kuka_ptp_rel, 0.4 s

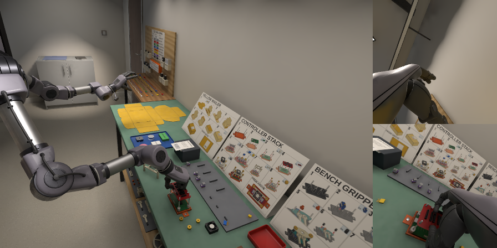R joints -5 44 92 24 -55 40, 461 -566 76, 2 5 -100, 86 -51 -1, 18, tips 16 23 109, 23 67 110, 5 45 66, -12 42 58, -27 39 53. L joints 43 8 44 159 -29 -167, 817 218 288, 97 4 -23, -23 26 -94, 96, tips 15 12 123, 26 -105 124, 5 -106 125, -16 -106 122, -40 -102 103. Torso joints 538. Base. Camera -76 -1029 727, 69 57 -44, 66 -75 7

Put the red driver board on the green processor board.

R: PTP_REL {A1 1.00, A2 -2.61, A3 -3.38, A4 -1.40, A5 2.17, A6 -2.05}
R: GRIP(2.9)
